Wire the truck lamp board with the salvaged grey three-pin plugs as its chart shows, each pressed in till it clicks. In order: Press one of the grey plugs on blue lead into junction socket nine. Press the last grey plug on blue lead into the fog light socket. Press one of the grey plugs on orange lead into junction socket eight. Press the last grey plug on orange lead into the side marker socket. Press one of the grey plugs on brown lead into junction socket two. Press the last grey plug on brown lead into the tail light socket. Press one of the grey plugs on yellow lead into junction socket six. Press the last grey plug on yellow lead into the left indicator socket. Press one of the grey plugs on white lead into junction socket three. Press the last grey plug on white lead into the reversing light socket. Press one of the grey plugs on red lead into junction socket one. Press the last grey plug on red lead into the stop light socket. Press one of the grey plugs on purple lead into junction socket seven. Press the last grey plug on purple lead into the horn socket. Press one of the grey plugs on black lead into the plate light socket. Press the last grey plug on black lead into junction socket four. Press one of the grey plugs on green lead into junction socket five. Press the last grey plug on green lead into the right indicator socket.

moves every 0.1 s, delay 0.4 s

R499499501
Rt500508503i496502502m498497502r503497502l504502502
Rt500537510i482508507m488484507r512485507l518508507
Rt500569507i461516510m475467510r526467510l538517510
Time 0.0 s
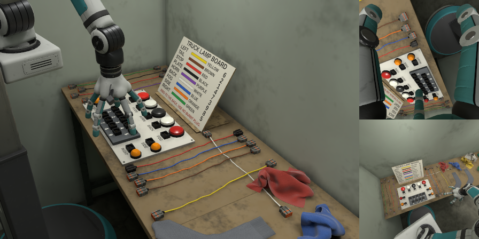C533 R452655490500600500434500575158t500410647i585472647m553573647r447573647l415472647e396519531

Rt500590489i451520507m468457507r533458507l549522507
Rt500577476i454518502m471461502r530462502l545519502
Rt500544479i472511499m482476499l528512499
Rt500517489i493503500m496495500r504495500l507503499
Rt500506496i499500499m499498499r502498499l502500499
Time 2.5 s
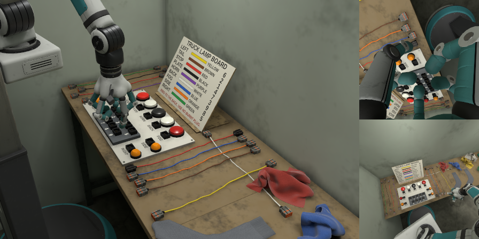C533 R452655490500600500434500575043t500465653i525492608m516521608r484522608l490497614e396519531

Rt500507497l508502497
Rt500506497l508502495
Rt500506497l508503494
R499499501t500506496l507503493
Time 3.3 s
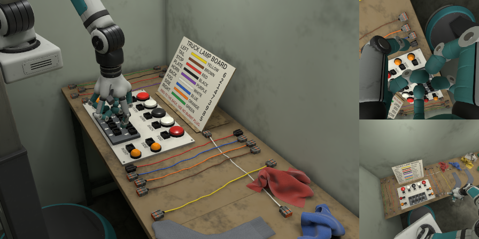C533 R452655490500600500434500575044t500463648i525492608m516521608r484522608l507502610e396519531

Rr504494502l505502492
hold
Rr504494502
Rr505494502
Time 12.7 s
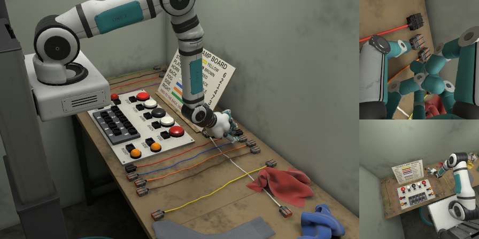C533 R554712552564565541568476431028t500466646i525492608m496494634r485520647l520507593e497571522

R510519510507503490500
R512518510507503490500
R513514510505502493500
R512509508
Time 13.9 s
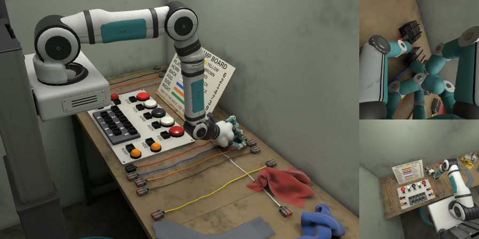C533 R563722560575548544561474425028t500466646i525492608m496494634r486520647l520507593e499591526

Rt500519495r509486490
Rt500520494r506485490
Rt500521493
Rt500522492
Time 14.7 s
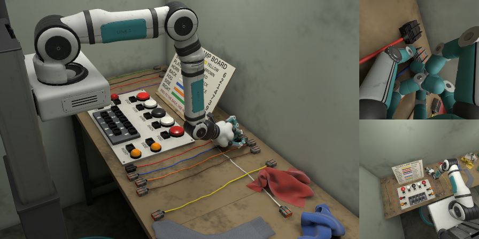C533 R563722560575549544561474425015t500478651i525492608m496495634r494517645l520507593e499591526

R500479499
R500458499499500500500
R499443500498501502500
R498437500497503504500
R499433499496505504500
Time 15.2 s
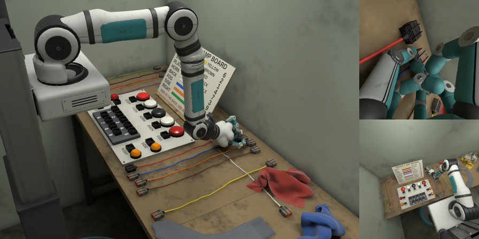C533 R563722560575549544561474425015t500479651i525492608m496494634r493518645l520507593e499591526

R498432499496506505500
R498432499497506505500
R496433499499506504500
R489435499500506505500
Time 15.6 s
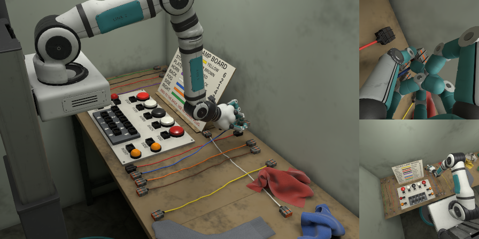C533 R563700559575552542560474424015t500479652i525492608m496494634r493518645l520507593e494568526

R479441499499506508500
R462464499498504513500
R446489500498503517500
R440506500497502519500
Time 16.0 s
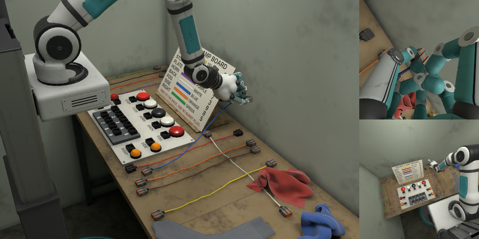C533 R561671559574558533555475420015t500479651i525492608m496494634r493518645l520507593e478540524

R439514500496501519500
R439518500496500519500
R439519500497499520500
R440519500497499521500
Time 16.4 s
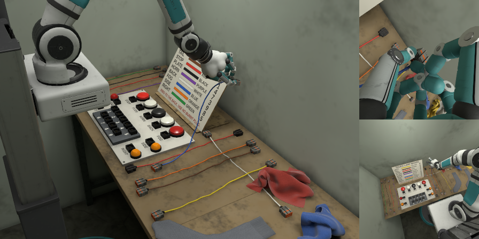C533 R545655559565571527553482417015t500479651i525492608m496494634r493518645l520507593e459523520

R440519500496499521500
R440520502496499521500
R439521503495499522500
R440521504495498522500
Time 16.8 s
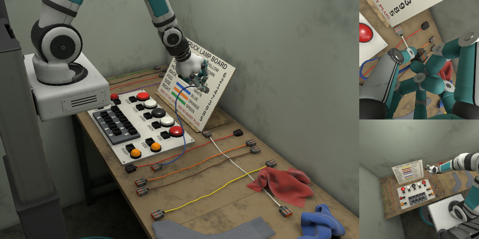C533 R518663559542588522557493418015t500479651i525492608m496494634r493518645l520507593e451518520

R441522505495497522500
R441523506494497523500
R441523506493498524500
R441524505493499525500
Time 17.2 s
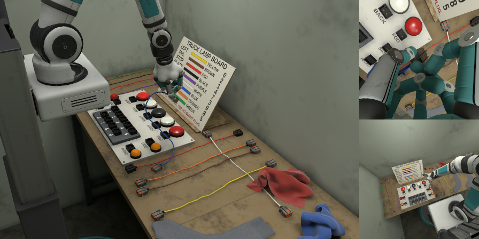C533 R491673560513598516558506418015t500479651i525492608m496494634r493518645l520507593e449519524

R443527505493499525500
R451532504494497520500
R461536503496496514500
R477535501498497507500
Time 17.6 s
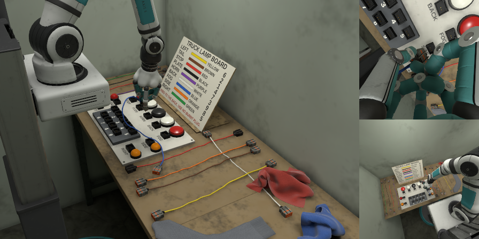C533 R461684563475597505556518419015t500479651i525492608m496494634r493518645l520507593e455528539

R492530499
R499517498
hold
hold
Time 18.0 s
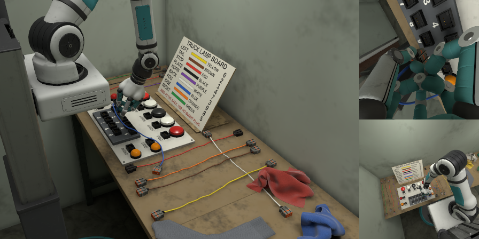C533 R442696565453588496554525419015t500479651i525492608m496494634r493518645l520507593e459541551

R499500499
hold
R499504501499500503500
R499507502498500505500
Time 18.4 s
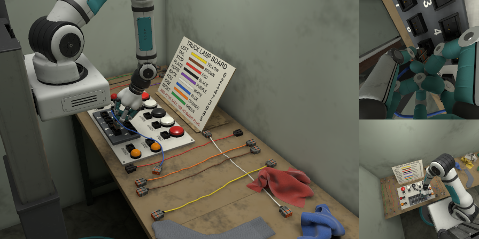C533 R440705565451587495554526420015t500479651i525492608m496494634r493518645l520507593e462549556

R500507501498500504500
R500505499
R499503498
R499503498501500500500
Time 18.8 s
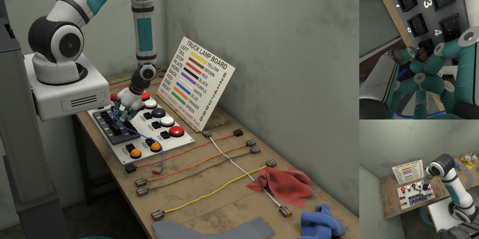C533 R440705565450586495554526420015t500479651i525492608m496494634r493518645l520507593e463551557

R500504498503500501500
R500505498504500501500
R499505500498500498500
R497505502493501496500
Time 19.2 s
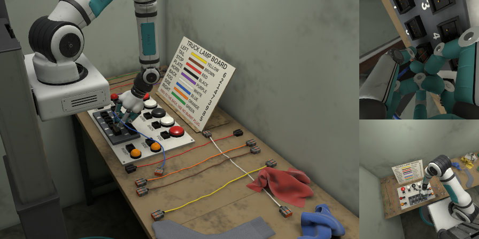C533 R440708565447584493553527419015t500479651i525492608m496494634r493518645l520507593e465555559

R498506499500500500500
R500507496507500504500
R499508498501501500500
R497507502493500495500
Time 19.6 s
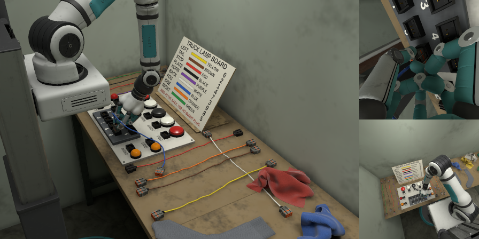C533 R440710565446584494553527420015t500479652i525492608m496494634r492517645l520507593e465556559

R498505500499500498500
R500506497508501503500
R499506499502501500500
R497506503493500495500
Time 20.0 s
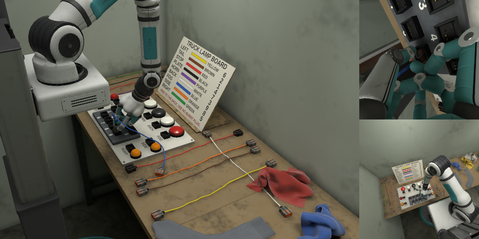C533 R440711565446584494552528419015t500479652i525492608m496494634r492517645l520507593e466558559

R496505502495500497500
R498505500502501501500m501501500
R499505499504501501500m502501501
Rm503502501
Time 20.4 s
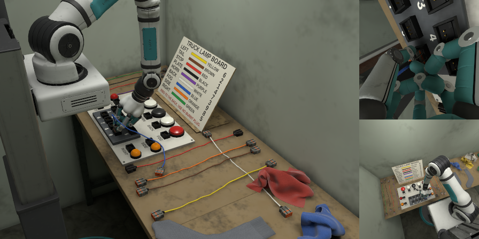C533 R440712565447584492553526419016t500478652i525492608m495494633r491516644l520507593e464558561

Rm503502502
hold
Rm502502504
R498502500
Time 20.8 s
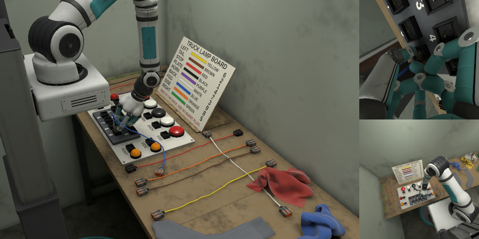C533 R440712565446584492553526419016t500479652i525492608m495494632r491516644l520507593e466558560

R498499500
R498498500m500501501
R498498500
Rm499500499
R499498499t500517492r507478488
hold
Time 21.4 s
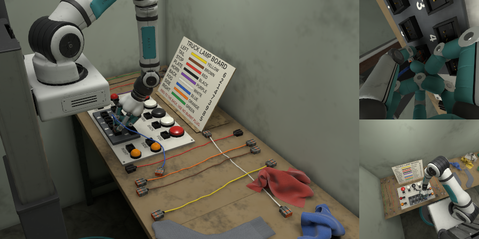C533 R440711565447584493553526419015t500479652i525492608m496494634r491517645l520507593e465558560

hold
Rt500502497r500496497
Rt500488499r495506499
Rt500487499
Rt500485500r495506499
Rt500485499r496503501
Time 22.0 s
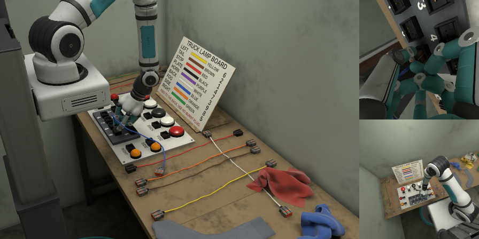C533 R440711565447585493553526419015t500480652i525492608m495494633r492518645l520507593e465557560

Rt500490498r498499502
Rt500499497r499497502
Rt500507497r500496502
Rt500509497
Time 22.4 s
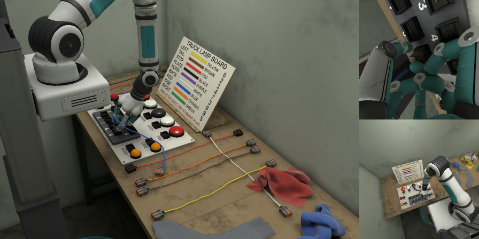C533 R439711565447585493553526419028t500467651i525492608m495494633r488523644l520507593e465557560

Rt500506498
Rt500502499
Rt500499501
R500498499
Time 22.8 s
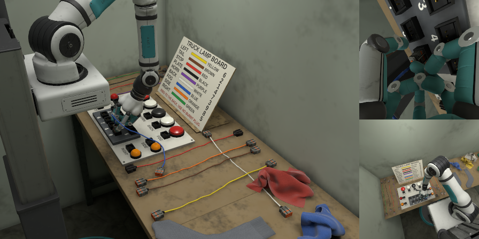C533 R440711565447585493552526419032t500461648i525492608m495494633r486522646l520507593e465557560

R501489499501500500500
R505478499
R513466500
R520460500500502500500
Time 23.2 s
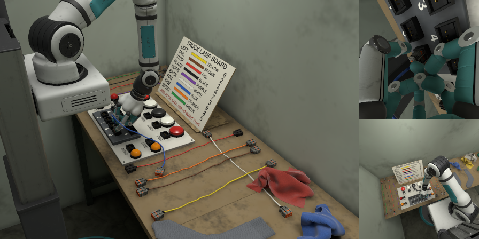C533 R440711565447585493552526419028t500466646i525492608m495494633r486520647l520507593e465557560

R526468498500512497500
R527480494501522492500
R526490493501529486500
R525496492499532482500
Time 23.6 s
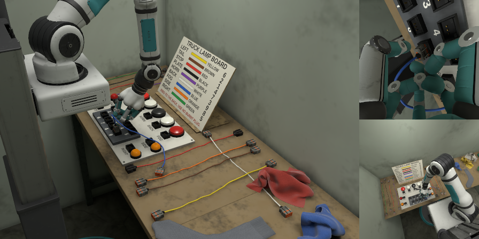C533 R443702566447585494552527419028t500465647i525492608m495494633r486520647l520507593e464549555

R524500491497529481500
R524503491495525481500
R524504489492523480500
R524505486488522478500
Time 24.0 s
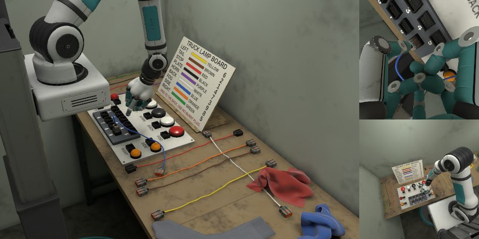C533 R456692564462592512524522405028t500465647i525492608m495494633r486520647l520507593e462535541

R523505486487521478500
R518504488488517483500
R513503489489513487500
R511504489489512489500
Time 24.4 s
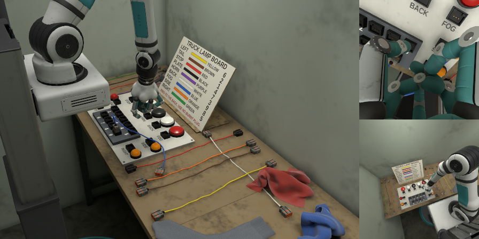C533 R467694561491599513495512401028t500465647i525492608m495494633r486520647l520507593e459532540

R512504490489513488500
R516506487485518486500
R519507483481524484500
R518508482479529485500
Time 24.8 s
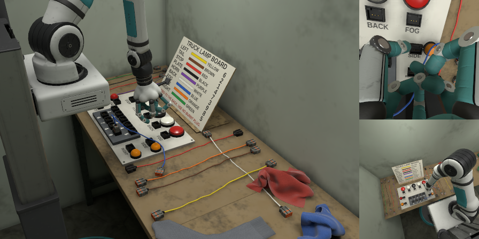C533 R476696555517598493470499405028t500465647i525492608m495494633r486520647l520507593e455534546

R516508482480532488500
R513509479482534492500
R511510476484535495500
R508510476486536498500
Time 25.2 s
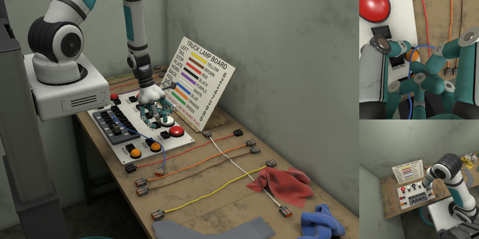C533 R483698548530589465443488419028t500465647i525492608m495494633r486520647l520507593e455542556

R505509477488536500500
R503510478491534502500
R501513479493529503500
R499519481496517502500
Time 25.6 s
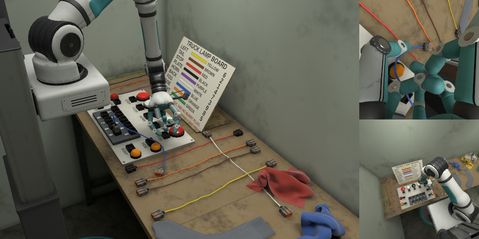C533 R489702539513571430410480463028t500465647i525492608m495494633r486520647l520507593e465559561

R496523484499506501500
R496515491
hold
hold
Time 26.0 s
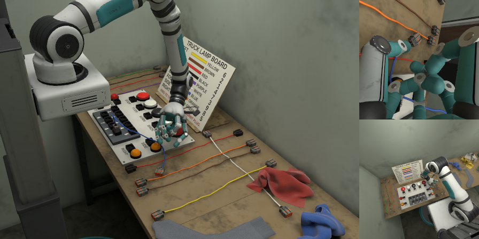C533 R489706529473559424404475515028t500465647i525492608m495494633r486520647l520507593e480573554

hold
R497502491500498500500
R494505483499497500500
R492506480499497500500
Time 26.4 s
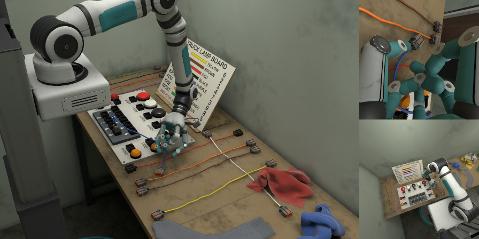C533 R488713525468558425405475520028t500465647i525492608m495494633r486520647l520507593e483580552

R492507481499497500500
R493509482499497500500
R494511485499497499500
R496513491
